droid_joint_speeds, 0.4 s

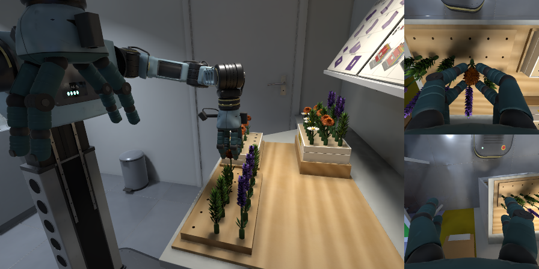R joints 138 55 -124 107 -64 90 135, 439 -252 346, 0 0 -100, 0 100 0, 112, tips 19 -66 131, 19 66 131, -19 66 131, -19 -66 131. L joints 74 33 -78 90 76 -93 -30, 508 128 160, 1 0 -100, -9 100 0, 12, tips 19 14 131, 19 -14 131, -19 -15 131, -19 14 131. Torso joints 728. Base. Camera 685 -422 413, -41 85 -32, 91 42 -6

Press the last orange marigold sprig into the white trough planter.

[0.00, 0.00, 0.00, 0.00, 0.00, 0.00, 0.00, 0.00, 0.000, 0.000, 0.000, 0.000, 0.000, 0.000, 0.000, 0.000, 0.000, 0.000, 0.000, 0.000, 0.19, 0.53, 0.14, 0.34, 0.28, -0.22, -0.18, 1.00, 0.000, -0.003, -0.001, 0.000, 0.002, -0.002, 0.000, 0.000, 0.000, 0.000, 0.000, 0.000, 0.000, 0.000, 0.000, 0.000]
